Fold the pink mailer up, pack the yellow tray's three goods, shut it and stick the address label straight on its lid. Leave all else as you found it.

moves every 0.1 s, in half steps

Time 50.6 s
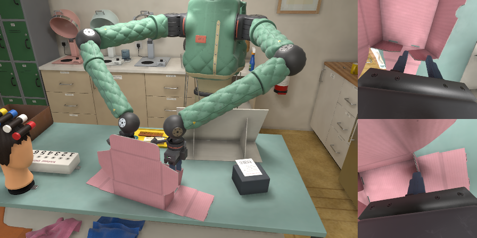C527 R433671465483591462408500539000e384553577 L490666459500600501540499592047e599557497

L491506477498500501490e469514503
L492508479e469516503
L492508479
L492510479
L491512477
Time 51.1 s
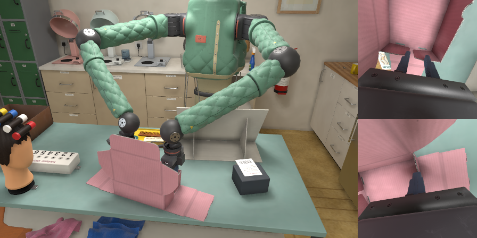C527 R433671465484591461408500539000e384553577 L487668453500600500540500592037e594559497

L491512477
L493510481
L495508489
L500508493
L501510497
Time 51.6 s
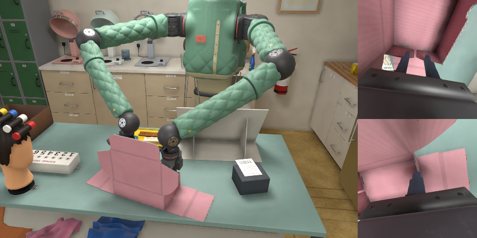C527 R433671465484591461408500539000e384553577 L485670449501600501540499592038e591562497

L501512497
L501514497
L501516497
hold
L501516497
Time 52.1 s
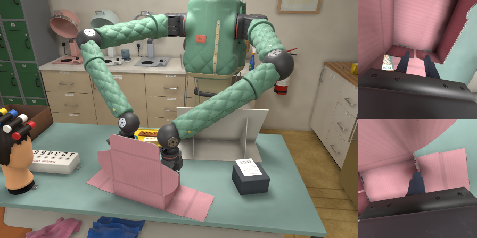C527 R433671465484591461408500539000e384553577 L485670449501600501540498592038e590563498

hold
hold
R489496509506500499500
R473478517512500497510e494482506
R438474533521500496508e483476518
R414480546527498495510e476484526
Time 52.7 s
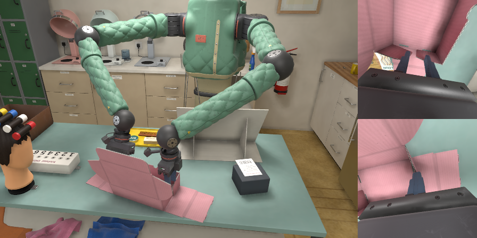C527 R426668468485594468408498539004e381549580 L485670449502600502540498592038e589563498

R399504558532498494500e476506529
R398514556532498494504e484520519
R398528556533498496500e489532516
R404524550531498497500e495532510
R420522545527498498500e502530499
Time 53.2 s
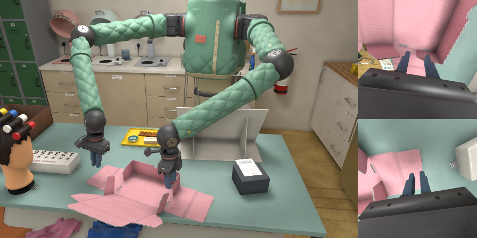C527 R399673482490599496407492536014e374550589 L485670449501600501540498592037e590562497

R443516533520500497500
R469506519512500500500
R493498507503500501503
hold
hold
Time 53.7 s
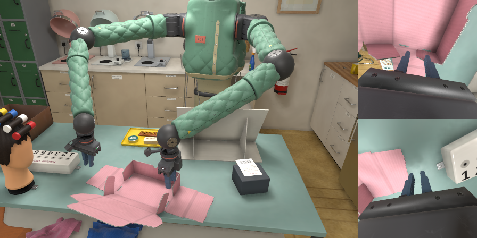C527 R391676487491600505407490534017e373552590 L485670449501600501540498592037e590563497

hold
hold
R502514499
R503532498
R505542497
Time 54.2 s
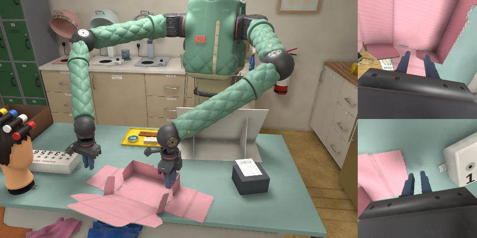C527 R391679486491600505407490534017e374555589 L485670449501600501540499592037e590563497

R505538497501502502500
R503526498e524528474
R504514500500500500500e520520478
R503506501
R506506501
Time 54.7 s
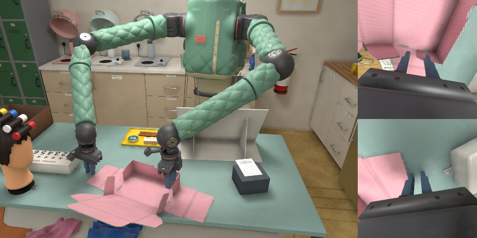C527 R392686486491599505407490535017e377558586 L485670449501600501540499592037e590562497

R507504500
R509500499
R511498498
R512498497498500501500
R511496498485500507500
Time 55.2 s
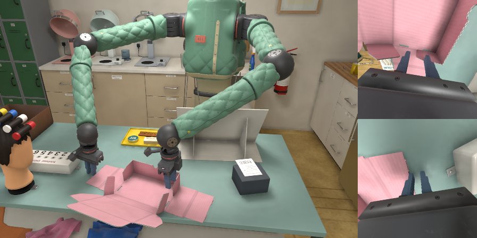C527 R393686485490599503407489535016e377559586 L485670449501600501540499592037e590563497

R507492500471500511500e483508525
R503490501464500510500e473518540
R504490502463500509500
R507492503469508503500
R509494504478516495500
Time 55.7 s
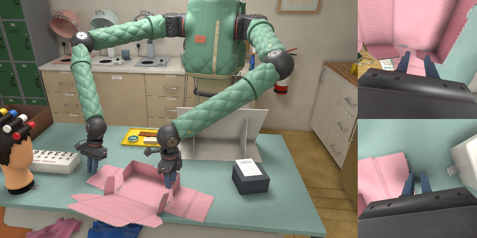C527 R393685485482595476409494542016e370559596 L485670449501600501540499592037e590563497

R508486502486512490500
R509474499491502489500
R514466496493496485500
R517466494496492482500
R521468492492490476500
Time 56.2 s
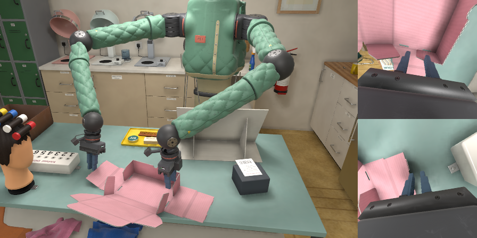C527 R395679485495595470410508542016e366558603 L485670449501600501540499592037e590563497

R524470490489488474508
R530466488484494467500e490518522
R539462487483500461523e491528524
R547464485479502454500e491546531
R548466482474502450515e491560539
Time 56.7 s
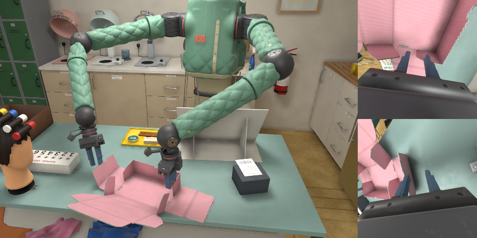C527 R404671481526586456417543536050e361562613 L485670449501600501540499592037e590562498

R545468482475504456500
R548472479479504466511
R552480477484504477500
R556490477486504485504
R559492478491504496500e517510466
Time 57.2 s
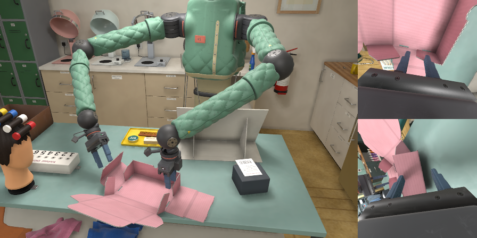C527 R416666475542570442432567530070e361572618 L485670449501600501540498592037e590563497

R560496479493506504500e520484448
R559498478494506509500e523472439
R560504479495504508500e530474430
R553508484497504511500e532476431
R544510487501504516490e528498447
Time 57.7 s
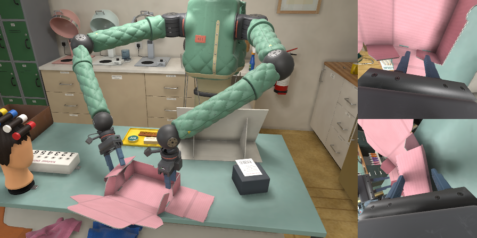C527 R430667469534570437429563531070e366563604 L485670449501600501540499592037e590563497

R542512488506504529500e527544464
R542514488513506544484e535552455
R534518491514506550500e541530441
R520522495512504546492e543508436
R504528502511502538500
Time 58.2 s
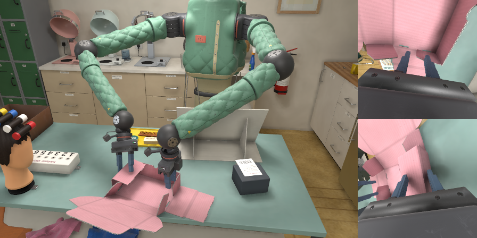C527 R437669466505582442413532538050e372569595 L485670449501600501540499592037e590563498

R491536508514500531500
R486540508515500524500
R485542509
hold
hold
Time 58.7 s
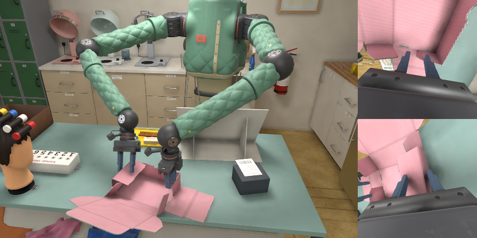C527 R438669466498583445411523538050e375568590 L485670449500600501540499592037e589563498

R486556511512502516493 L503512501498500501506
R486566511515502524487 L504508502
R483576511517502527500 L505506504
R478582514520502528478e542518450 L504504502
R500500500499500498500e504504495 L498500501500500500500
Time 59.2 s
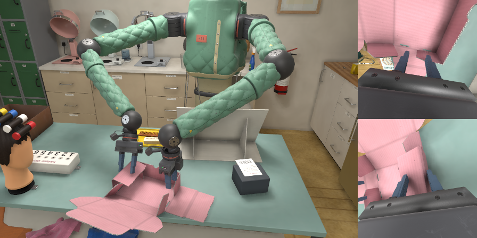C527 R438669466491584446409516539048e377567588 L486670448500600500540500592042e590563498

hold
R498504501505500504504
hold
hold
hold
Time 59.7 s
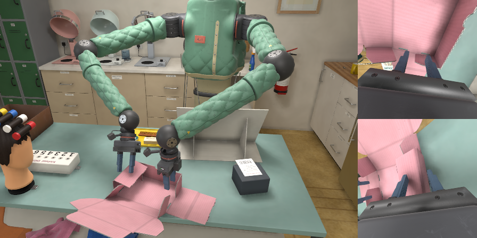C527 R437669465494583444410520539050e375567590 L484670448500600500540500592043e591562497

R506508506502500503460 L492500510501500502515
R501508506504498502460 L469508519501500506540
R499508506504498502460 L448516530503502508540
R499508506504500502460 L442522531504502510539e446540512
R495514508504500502468 L455538526503500508500
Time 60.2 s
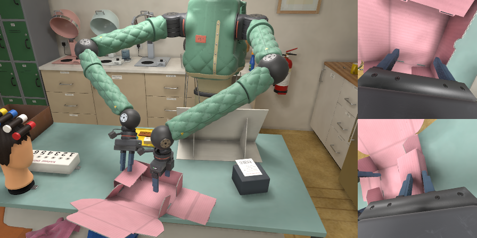C527 R438667465494582444410520539023e375567590 L474674454494600503541500591090e586566498

L476552515500500504500
L493552504
L503540501
L503522498
L502514503
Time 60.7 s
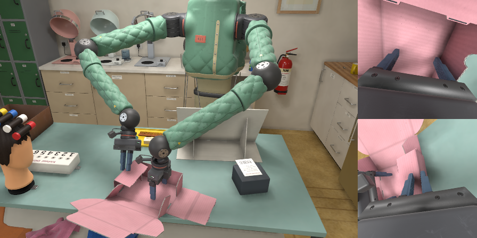C527 R437667465494582444410520538018e375567590 L472685455493600503541500591090e581575500

R505512504 L501510502
R505504504503500498540 L503508501
R511506503501498478540 L503506501
R514510503498498459540 L503508501
R494514513494496449538e479524539 L502510503
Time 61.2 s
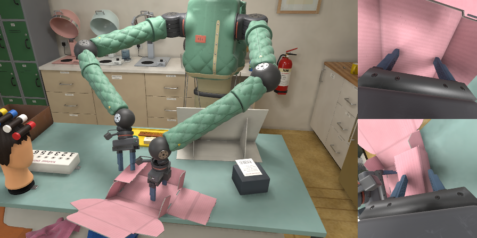C527 R439667465511581443415538537058e373568594 L472686455493600503541500591090e581576501

R472510520488496446500e473514547
R455498523493496458500e475492539
R453492522497494472500e483484522 Le479516508
R453484519499494484500e489488516
R453484522504494491496
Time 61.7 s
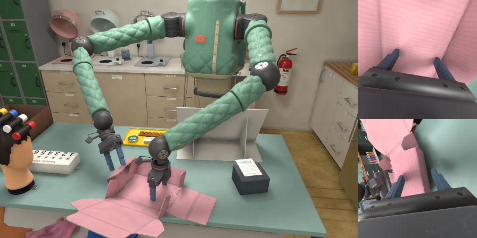C527 R427666470536571440429563531069e365566606 L472686455494600503541500591090e581575501

R450490526506494494500
R452492525507494496488
R454490524509496504500
R457482522514496515484
R448470525521494527500e499452484
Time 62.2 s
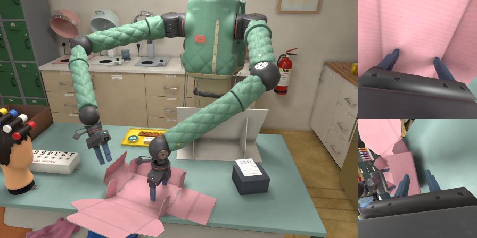C527 R414663476536578449425556534041e361566614 L472686455494600503541500591090e581575501

R437464527528494534486e503438475
R442462517529494536500e515444456
R463464497528494534491
R494466464523496533500
R522474437518498529492
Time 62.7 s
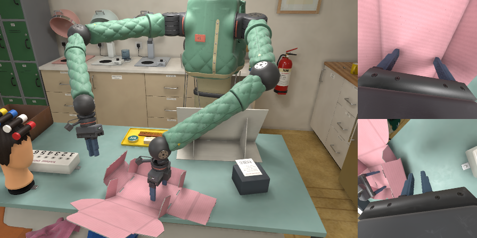C527 R405655474512595470411524539010e364550605 L472686455494600503541500591090e580575501

R542472420516500526500
R547472417516500526489e587484371
R551474415514500527500e599486368
R551478415513500525500e603498378
R554494420509500518500e602520392
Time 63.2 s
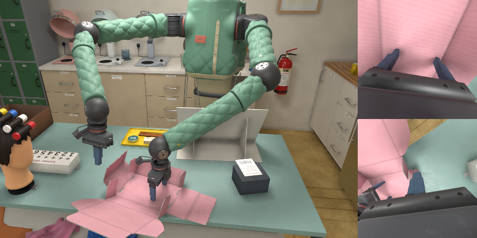C527 R416650452492598483408499540000e384544577 L472686455494600503541500591090e581575501

R555512426504500510500e596538408
R549520442e581546426
R537518458e565542446
R521510480e543532466
hold
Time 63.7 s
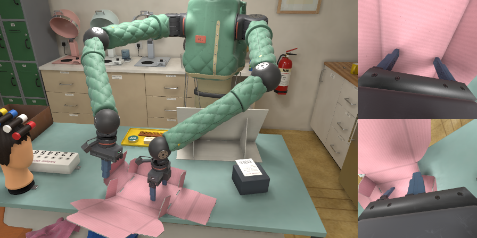C527 R425654440489598484409497540000e399549563 L472686455494600503541500591090e581575501

hold
hold
hold
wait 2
R506496501
hold
